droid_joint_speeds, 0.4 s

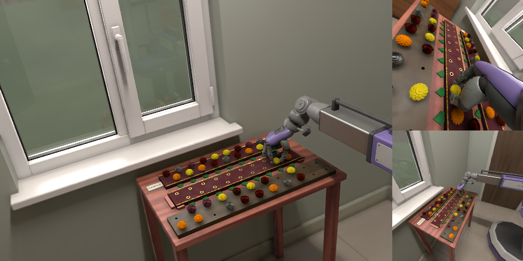R joints -15 90 183 33 -72 -64, 709 280 33, 0 0 -100, 28 96 0, 20, tips 15 29 122, 24 63 123, 6 65 122, -8 29 64, -17 31 56. Torso joints 468. Camera -427 711 804, 88 -11 -46, -19 -97 -12

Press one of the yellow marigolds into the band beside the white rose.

[0.00, -0.01, 0.000, 0.00, 0.00, 0.00, 0.95, 0.002, 0.020, -0.010, 0.000, -0.010, -0.003, -0.001, -0.009, -0.003, 0.000, 0.000, 0.000, 0.000, 0.000, 0.000, 0.000]
